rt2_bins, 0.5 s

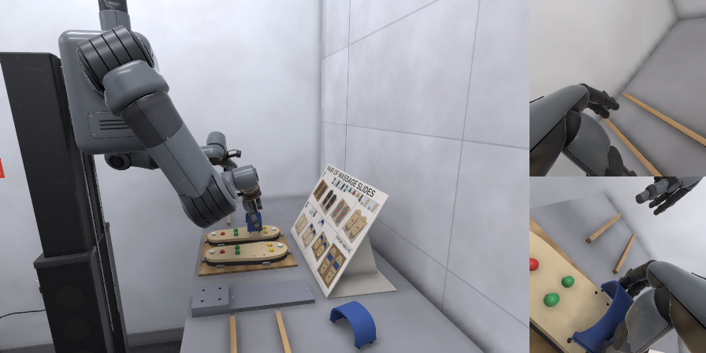R 403 173 79, 25 0 -97, 13 99 3, 78, tips 16 -2 124, 28 94 125, 6 93 124, -14 43 57. L 359 400 159, -1 0 -100, -47 -88 0, 96, tips 16 13 122, 29 -106 123, 6 -107 125, -13 -40 67. Base. Camera 174 -812 479, 26 94 -23, 96 -27 -3

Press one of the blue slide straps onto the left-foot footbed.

0 127 128 123 128 128 128 87 128 128 128 128 128 128 128 128 128 128 128 128 128 128 128 128 128 128 0 128 128 128 128 128 128 128 128 128 128 128 128 128 128 128
